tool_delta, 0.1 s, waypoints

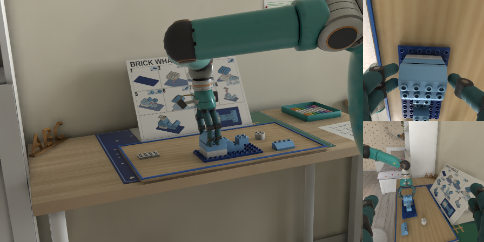R 508 106 1464, -99 12 -8, -9 -6 99, 126, tips 0 -75 146, 12 74 147, -12 74 147. L 58 416 1305, 7 100 2, -31 0 95, 70, tips 0 44 145, 12 -43 146, -12 -43 146. Base. Camera 1228, -1 27 96, 100 5 0

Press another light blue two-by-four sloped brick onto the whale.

R501500499500500500500 L500500496500500501501t500501500i500500500m500499500 B501501500
